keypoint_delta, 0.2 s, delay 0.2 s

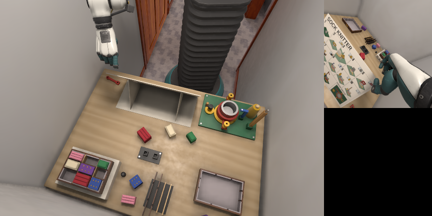R -187 622 516, 2 100 0, 12 0 -99, 20, tips 16 22 106, 17 72 108, 6 43 75, -10 41 66, -21 39 60. Base. Camera 953, 0 90 44, 100 1 0

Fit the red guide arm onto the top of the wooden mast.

R500500500499500496498500505t500500500i500499500m500500500r500500500l501500500 B499499454
